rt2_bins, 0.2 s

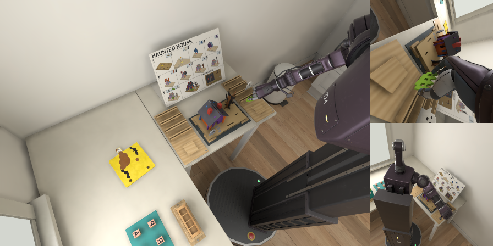R 193 -405 74, 34 -32 -89, 65 76 -2, 34, tips 19 10 105, 10 75 105, 5 38 53, -8 35 48, -18 35 43. Base. Camera 362 359 921, 14 -49 -86, -95 -32 3

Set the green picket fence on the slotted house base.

0 120 165 130 131 135 126 195 127 127 129 128 129 129 128 128 128 127 129 127 128 128 128 128 128 128
